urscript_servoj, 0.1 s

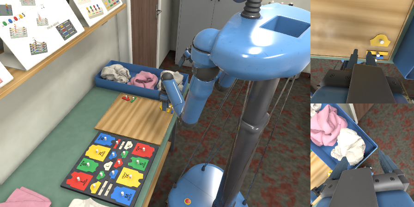R joints 12 10 125 0 -110 0, 517 -308 227, 41 -9 -91, -21 -98 0, 94. L joints -30 7 101 0 -109 46, 422 23 65, -1 1 -100, 28 -96 -1, 28. Torso joints 717. Base. Camera -355 1058 1105, 51 -60 -62, -75 -66 2
servoj([0.2089, 0.1822, 2.1762, 0.0003, -1.9218, 0.0005]) # right
rq_move(0) # right
servoj([-0.5151, 0.1230, 1.7628, -0.0068, -1.8952, 0.8016]) # left
rq_move(179) # left
set_torso([0.717])
set_base([0.000, 0.000, 0.0000])

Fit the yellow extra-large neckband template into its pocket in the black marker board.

servoj([0.2085, 0.1818, 2.1773, 0.0008, -1.9222, 0.0008]) # right
servoj([-0.5905, 0.1904, 1.6652, 0.0012, -1.8600, 0.8358]) # left
